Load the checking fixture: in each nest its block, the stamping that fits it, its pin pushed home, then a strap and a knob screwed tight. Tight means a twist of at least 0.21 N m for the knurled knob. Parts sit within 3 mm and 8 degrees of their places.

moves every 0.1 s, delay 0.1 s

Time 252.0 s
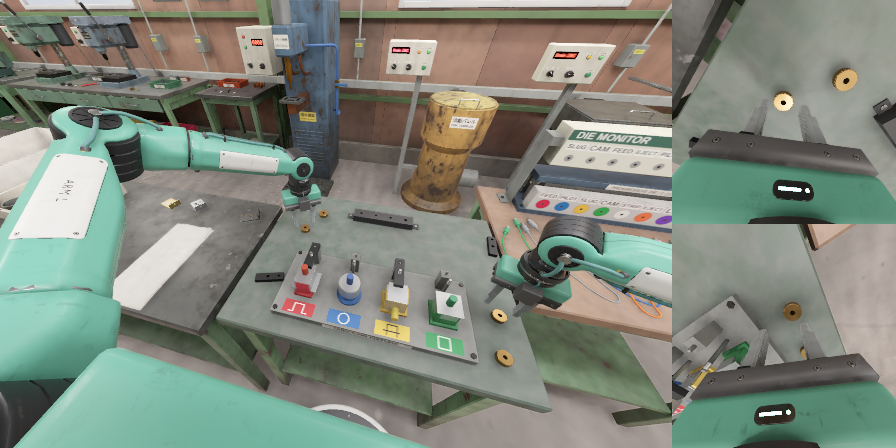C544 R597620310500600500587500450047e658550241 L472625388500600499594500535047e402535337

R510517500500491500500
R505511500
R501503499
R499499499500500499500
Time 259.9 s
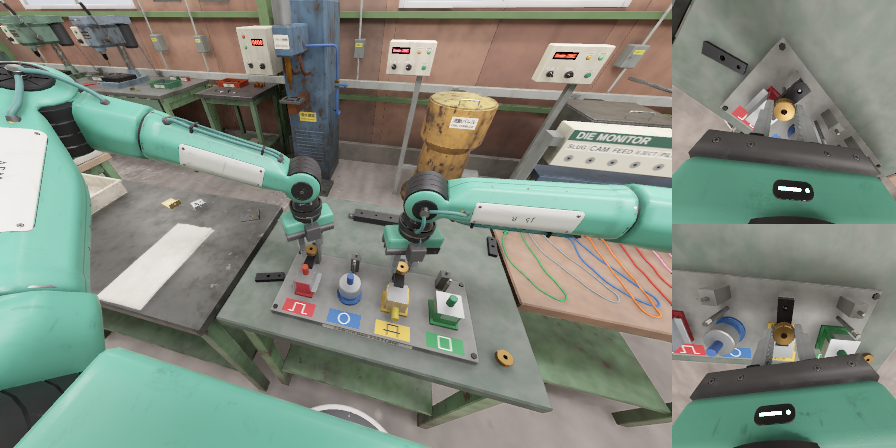C544 R539610329501600500599500484030e624543294 L483609343500600500598500522031e397521331

R499501499500552501500 L499501499500552500500
R499501499500552501500e499497500 L499501499500551500500e499508502
R499501499500552500500 L499501499500551500500
R499501499500552500500 L500501499500552500500e501508503
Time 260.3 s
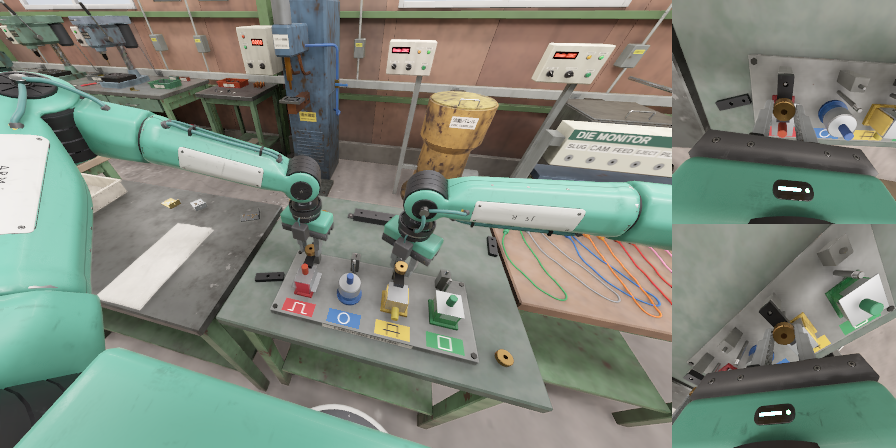C544 R539609329500600500559500419030e624541294 L483609343500600501585500447031e396524331

R500501499500552500500 L500501499500552500500
R500501499500552500500 L500501499500552500500e500507502
R500501499500552500500 L500501500500552500500
R500501499501552500500 L500501500500552500500e500506502
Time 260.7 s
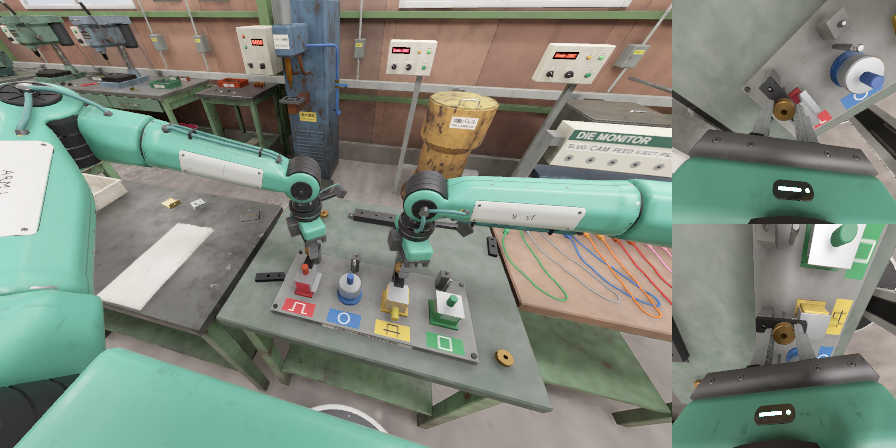C544 R539609329500600500494500400030e624540294 L483609343500600501533501405031e395526331

R500501499501552500500 L500501500500552500500
R500501499500552500500e499497500 L500501500500551500500e500506502
R500501499500552500500 L500501500500551500500
R500501499500552500500 L500501500500552500500e500506502
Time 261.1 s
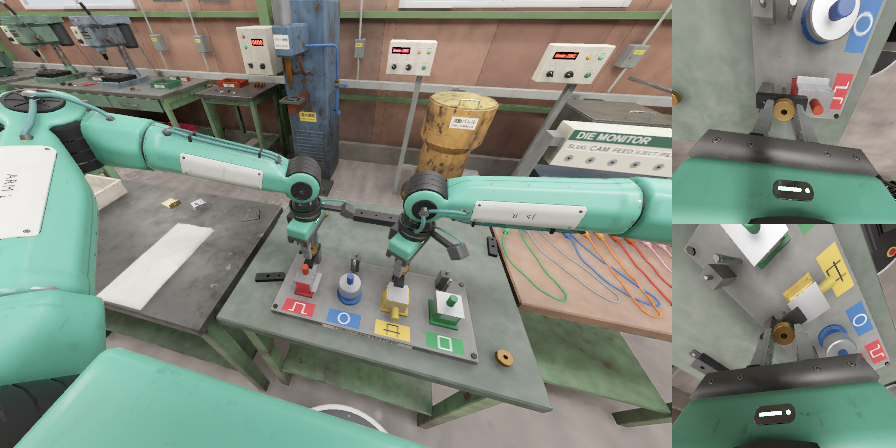C544 R539610329500600500425501433030e624539294 L483609344500600501457501410031e395528332

R500501499500549500500 L500501500500550500500
R500501499500537500500 L500501500500537500500
R500501499500524500500 L500501500500524500500
R500501499500519500500 L500501500500519500500e502501501
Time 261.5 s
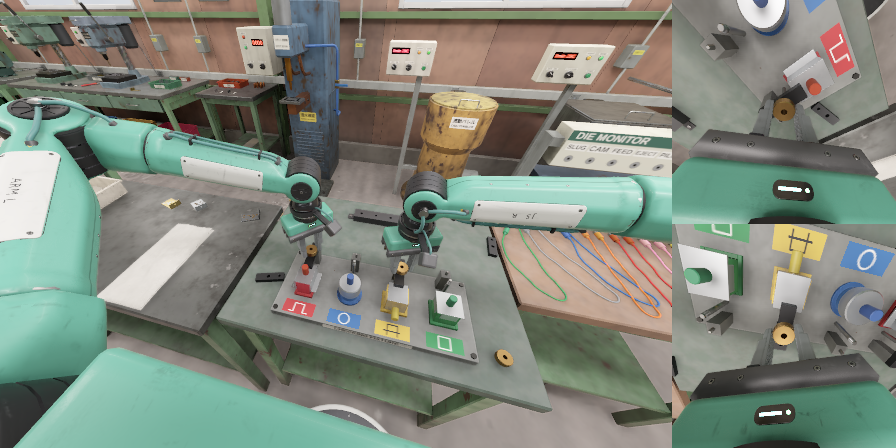C544 R539610329500600500401500490030e624538294 L483609344500600501412500452031e394530332

R500501499500517500500 L500501500500518500500
R500501499500517500500 L500501500500517500500
R500501499500520500500 L500501500500519500500
R500501499500532500500e499496500 L500501500500531500500
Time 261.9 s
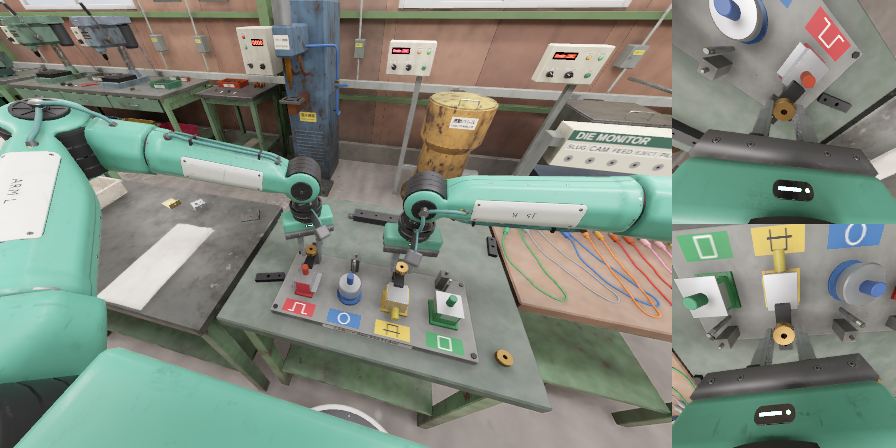C544 R539610329500600500402500521030e623538294 L483609344500600501402500481031e394531332

R500501499500544500500 L500501500500544500500e501503501
R500501499500550500500 L500501500500550500500
R500501499500551500500 L500501499500552500500
R500501499500552500500 L500501499500552500500e500504501
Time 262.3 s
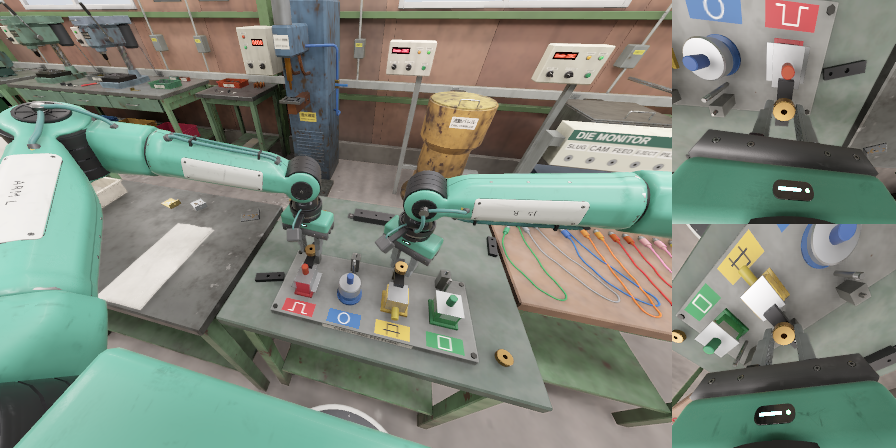C544 R539610329500600500440500580030e623535294 L483609344500600500413500550031e394533332

R500501499501551500500 L500501499500550500500
R500501499501543500500 L501501499500543500500
R500501499500533500510e499496500 L500501499500533500510e501503502
R500501499500519500500 L500501499500519500509
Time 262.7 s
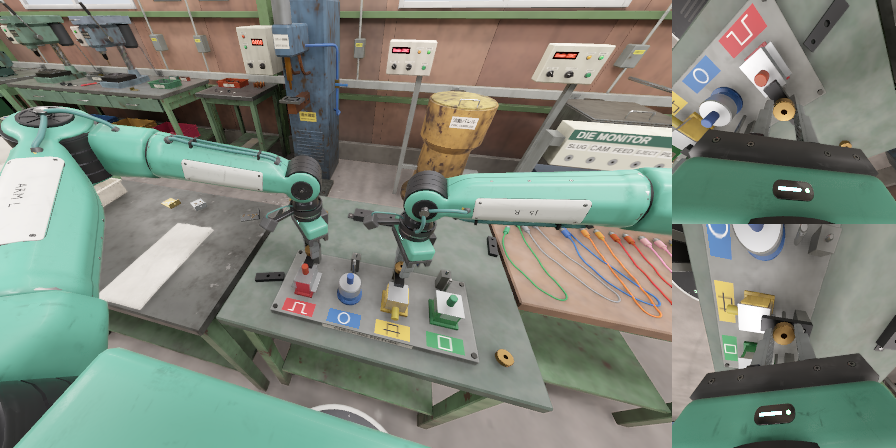C544 R539610329500600500500500600040e623534293 L483609343500600501460499592031e393534332

L500501499500507500500
hold
R500499498500498500500 L500499499500498500500
R500499498500486500500 L500499499500486500500
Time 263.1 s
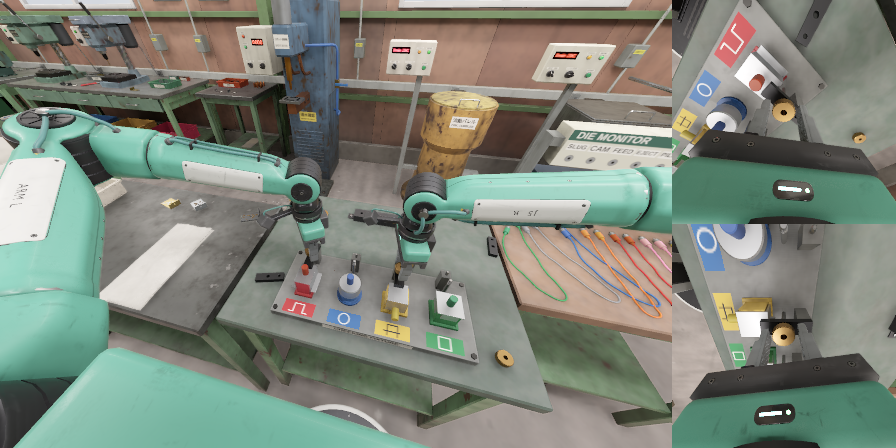C544 R539610329500600500506500600040e622533293 L483610343500600500465500594040e393534332

R500499499500473500500 L500499499500473500500
R500499500500460500500 L501499499500460500500e504497501
R500500499500451500500 L501499499500451500500
R501500498500447500500 L500499499500447500500e503495500
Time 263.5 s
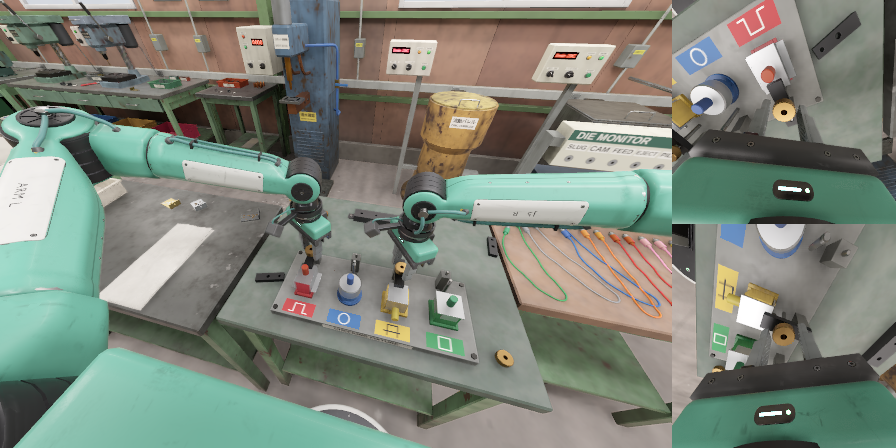C544 R539610329501600500451500587040e623536293 L483610343500600500420500560040e394533332

R501499499500447500500e501504500 L500499499500447501500
R500499500501447500500 L500499499500447501500
R500499499501446500500 L500500499500446500500
R500499499500446500500e501504500 L500499499501446500500e502496500
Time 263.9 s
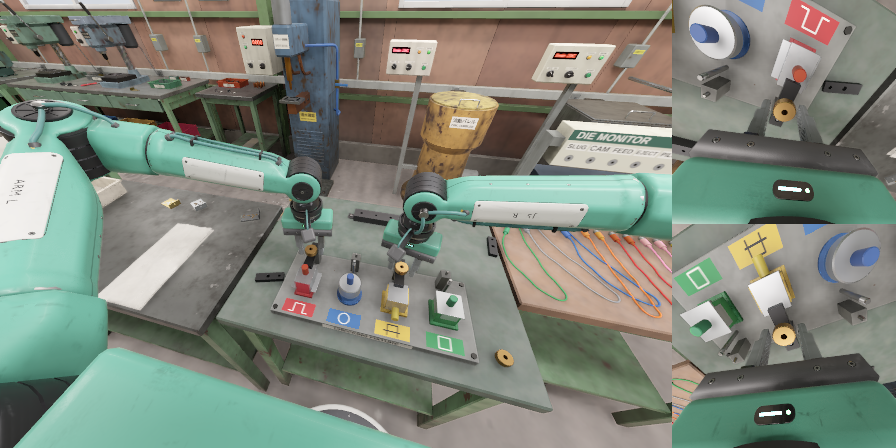C544 R539610329500600501406500534040e623537293 L483610343500600500400500494040e394531332

R500500499499447500500 L500499498501447500500
R500500499500447500500 L501499498500447500500e503494500
R500500499500447500500 L500500499500446500500
R501499499500447500500e501503500 L500499500500446501500
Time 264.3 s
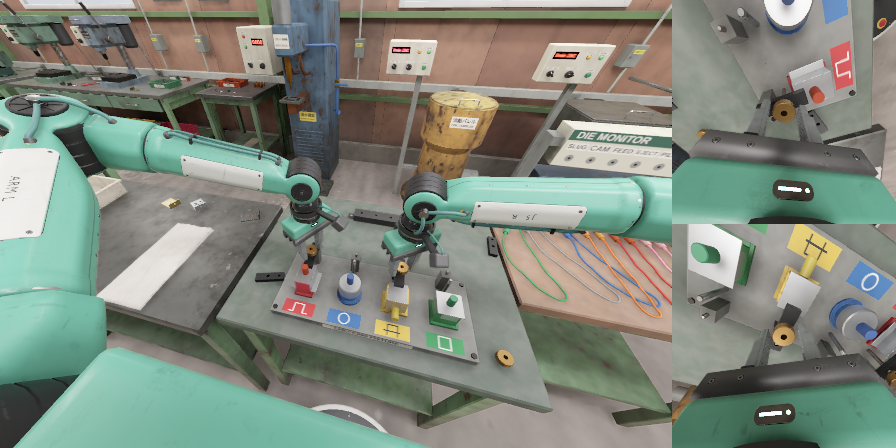C544 R539610329500600500416501446040e624539294 L483610343500600501444501417040e395529332

R501499499500446500500 L500499499500447500500
R500499498500446500500 L500499499500447500500e503495500
R500499498500447500500 L500499499500447500500
R500499499500447500500 L501499499500447500500e504494500
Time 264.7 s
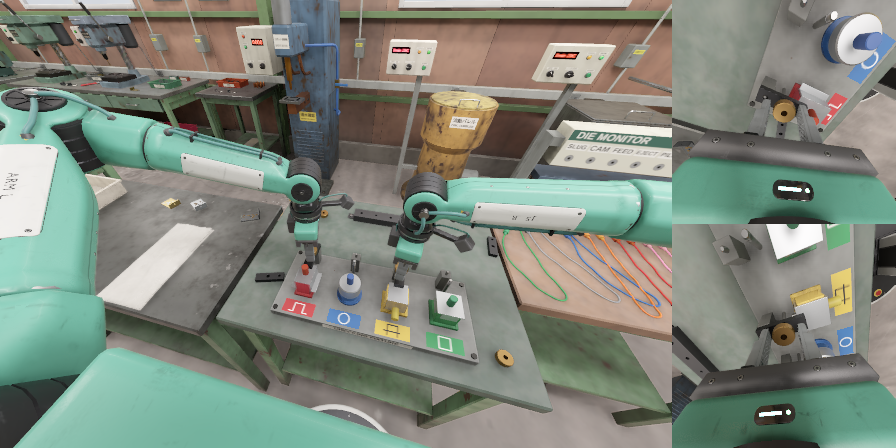C544 R539610329500600500481500402040e624541293 L483609343500600501522501402040e395527331

R500500500500446500500e501502500 L500500499500446500500
R500499499500446500500 L500499499500446500500
R500499499500447500500 L500498499500447500500e504495500
R500499499500447500500 L500499498500447500500
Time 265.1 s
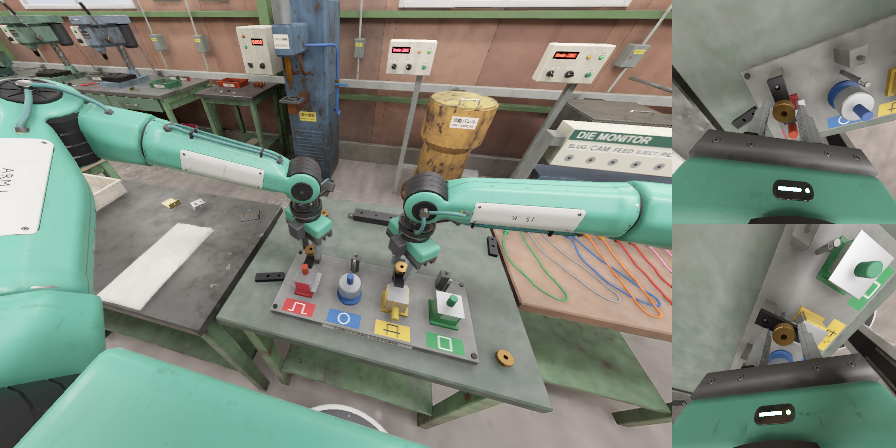C544 R539610329500600500550500413040e624541293 L483609343500600500580500440040e396525331

R501499499500447500500 L500499499500446500500e504494500
R500500499500446500500 L500499499500446500500
R500500499500446500500e500502501 L500499499500447501500e505494500
R500500499500447500500 L500500499500447500500
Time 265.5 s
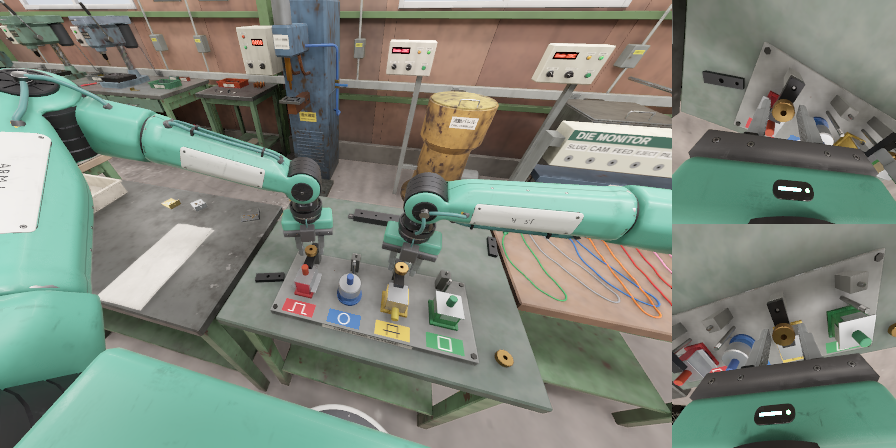C544 R539611329500600500597500476040e625543294 L483610343500600500599500517040e397522331

R500499499500447500500 L501499499500447500500e504492499
R500499499500446500500 L500499499500446500500
R500499499500448500500 L500499499501448500500
R500499499500456500500e499500501 L500499499500456500500e505492499
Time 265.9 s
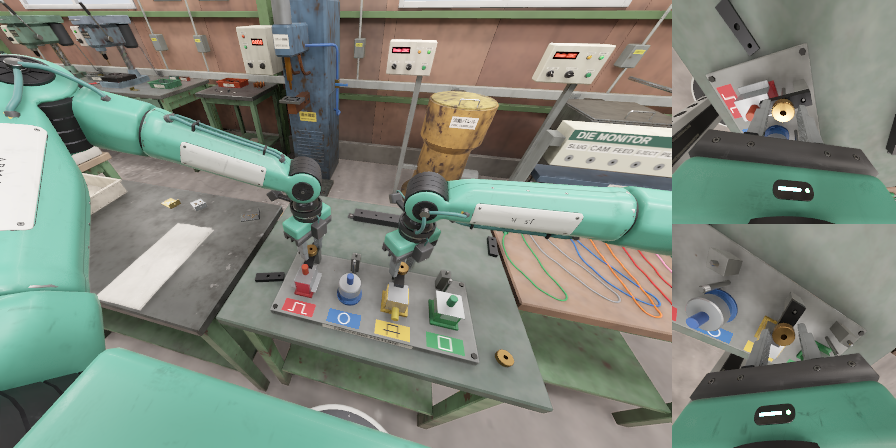C544 R539610329500600500579500562040e625545293 L483609343500600500548500588040e399518330

R500499499501466500500 L500499499500466500500
R500499498501481500500 L500499499500481500500
L500499498500494500500
R500499499500499500500 L500499499
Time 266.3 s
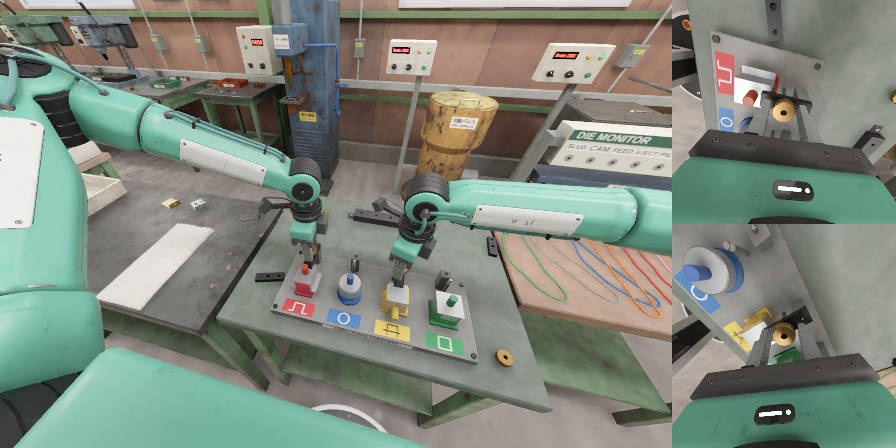C544 R539610329500600501555500583040e625544293 L483610343500600500517500598040e400516330

hold
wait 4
L501499498
hold
hold
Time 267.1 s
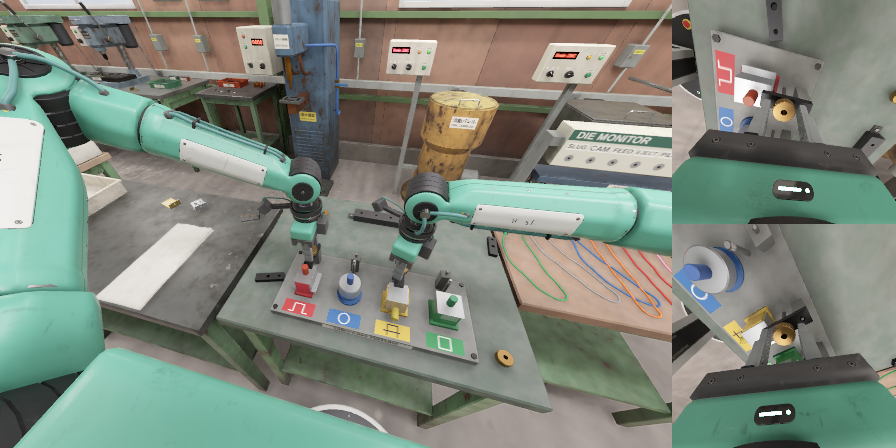C544 R539610329500600501555500584040e625544293 L483609343500600500518500598040e400516329

hold
R500499499500500500486 L500499499500500500487
hold
hold
hold
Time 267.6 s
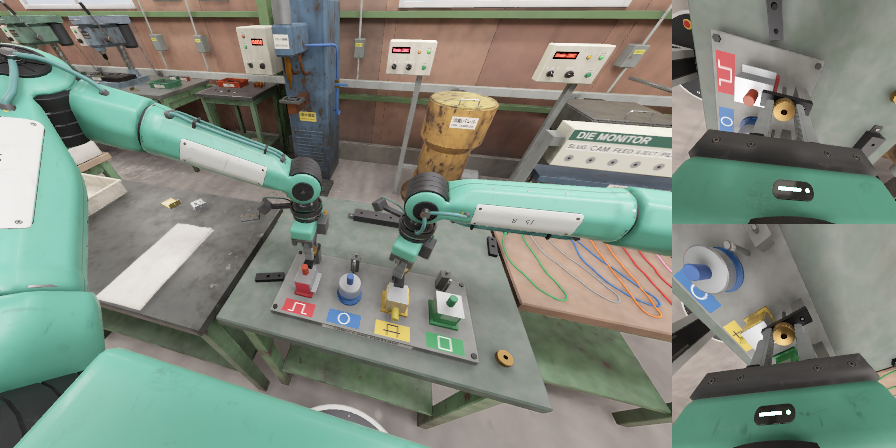C544 R539610329500600500555500584030e625544293 L483609343500600500517500598031e400516329

R500500499500507500500 L500499499501507500500
R500500499500520500500 L500499499500520500500
R500500499500534500500 L500499499500534500500
R500500499500545500500 L500499499500545500500e499508503
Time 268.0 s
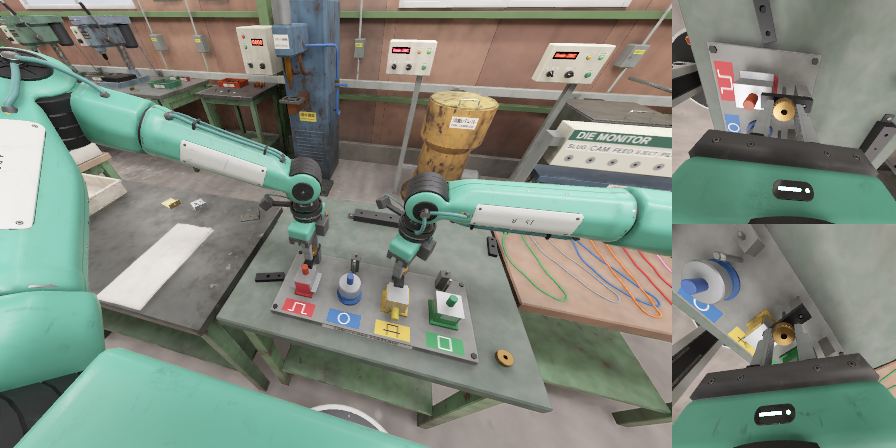C544 R539610329500600501571500570030e625544293 L483609343500600500538500593031e400517330

R500500499500551500500 L500499499500551500500
R500500499500553500500e498496501 L500499500500553500500e498508502
R500500499500554500500 L500499500500553500500
R500500499500554500500 L501499500500553500500e499509503
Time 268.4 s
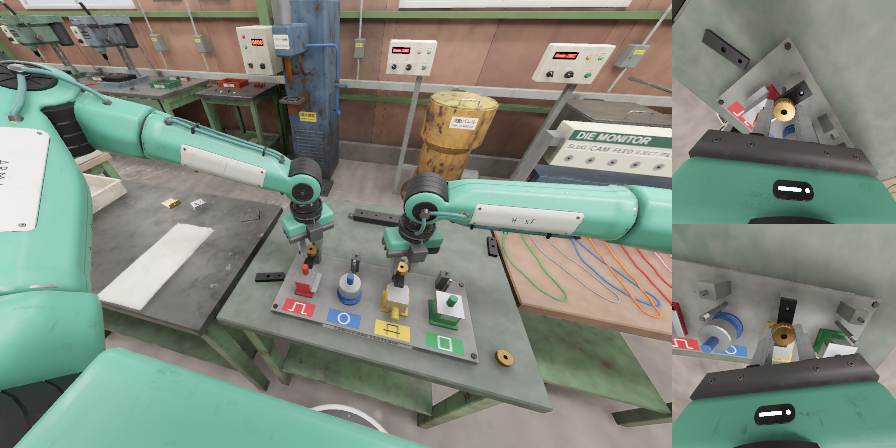C544 R539610329500600501600500501030e625543294 L483609343500600500591500541031e398520331

R500500499500553500500 L501499500500553500500
R500500499500553500500 L501499500500554500500e499506502
R500500499500554500500 L501499500500554500500
R501500499500554500500 L502499500500553499500e500506502
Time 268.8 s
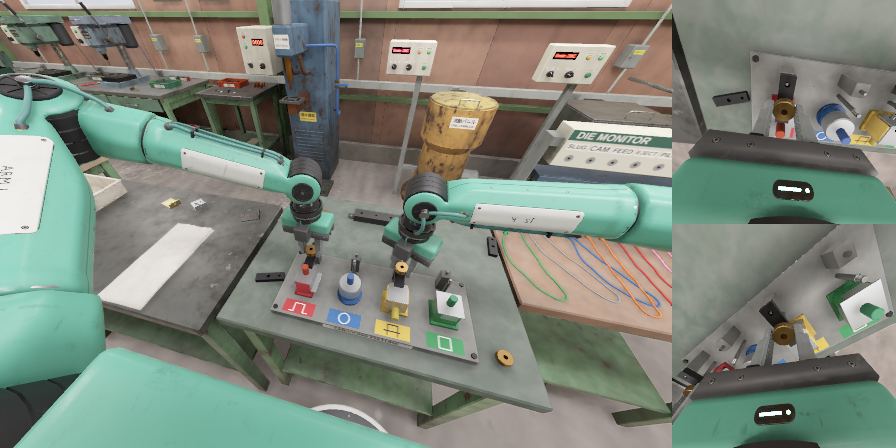C544 R539610329500600501562500421030e624542294 L483610343499600500588501453031e397524331

R501500499500553501500 L502499500500553499500
R501500499500553501500e499496500 L502499500500554499500e501507502
R501500499500554500500 L502499500500554499500
R501500499500554500500 L502499499500553499500e500505501
